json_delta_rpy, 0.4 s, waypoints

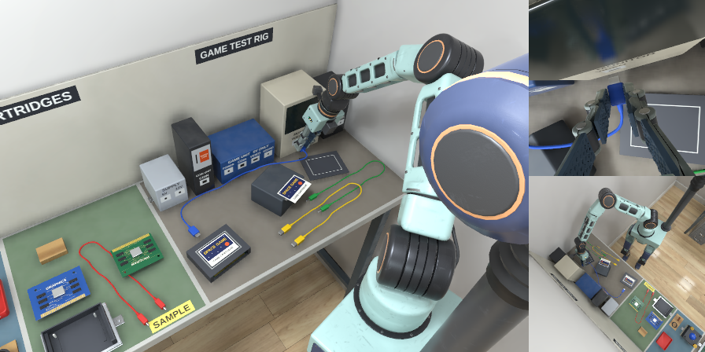R 539 -343 74, 35 3 -94, -21 -97 -12, 20. Base. Camera -37 451 965, 46 -50 -73, -71 -70 3

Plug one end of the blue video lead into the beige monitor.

{"arm": {"position": {"x": 2.3, "y": -2.3, "z": -1.0}, "rotation": {"roll": -0.9, "pitch": -0.5, "yaw": 0.4}, "grip": 0.00}, "base": {"forward": 0.0, "left": -0.2, "turn_left": 0.0}}
